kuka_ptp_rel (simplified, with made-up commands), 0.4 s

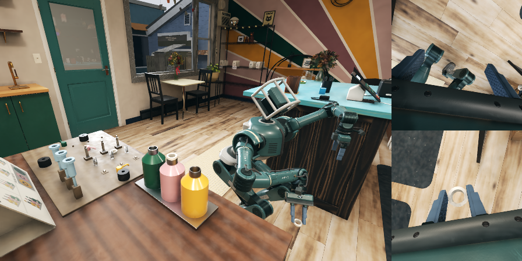R joints 87 57 -95 128 54 -103 -55, 427 -295 602, 37 -45 -82, -82 -57 -6, 34. L joints 128 38 -102 103 -58 95 -88, 401 142 794, 0 0 -100, 47 -88 0, 110. Torso joints 35. Base. Camera 626 -1076 1307, -71 59 -38, 63 78 2

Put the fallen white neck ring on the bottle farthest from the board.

R: PTP_REL {A1 8.15, A2 -2.96, A3 0.06, A4 0.28, A5 2.17, A6 -1.12, A7 -11.84}
R: GRIP(1.2)
L: PTP_REL {A1 0.14, A2 -0.07, A3 0.10, A4 -0.25, A5 0.17, A6 0.24, A7 -0.10}
SET_torso({t1 -2.0})
